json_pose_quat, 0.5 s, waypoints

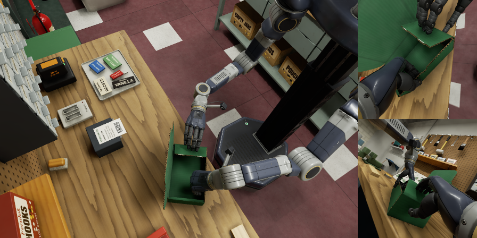R 569 -9 959, 52 60 -61, 40 46 79, 60, tips 15 9 124, 21 84 125, 4 84 125, -13 85 122, -27 87 109. L 616 135 927, -16 19 -97, -64 73 25, 0, tips 14 -40 124, 19 -54 126, 4 -52 125, -12 -46 119, -27 -51 109. Base. Camera 859 267 1899, -27 -39 -88, -87 50 5
{"right": {"position": [0.569, -0.009, 0.959], "rotation": [0.153, 0.313, 0.842, 0.412], "gripper": 0.060, "thumb": [0.015, 0.009, 0.124], "index": [0.021, 0.084, 0.125], "middle": [0.004, 0.084, 0.125], "ring": [-0.013, 0.085, 0.122], "little": [-0.027, 0.087, 0.109]}, "left": {"position": [0.616, 0.135, 0.927], "rotation": [0.042, 0.350, -0.928, -0.118], "gripper": 0.000, "thumb": [0.014, -0.040, 0.124], "index": [0.019, -0.054, 0.126], "middle": [0.004, -0.052, 0.125], "ring": [-0.012, -0.046, 0.119], "little": [-0.027, -0.051, 0.109]}, "base": [0.000, 0.000, 0.000]}

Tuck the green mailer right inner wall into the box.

{"right": {"position": [0.577, 0.001, 0.960], "rotation": [0.148, 0.321, 0.848, 0.395], "ring": [-0.013, 0.084, 0.122]}, "left": {"position": [0.615, 0.135, 0.924], "rotation": [0.045, 0.350, -0.928, -0.121], "thumb": [0.012, -0.067, 0.112], "index": [0.019, -0.037, 0.118], "middle": [0.004, -0.051, 0.125], "ring": [-0.011, -0.043, 0.118]}}
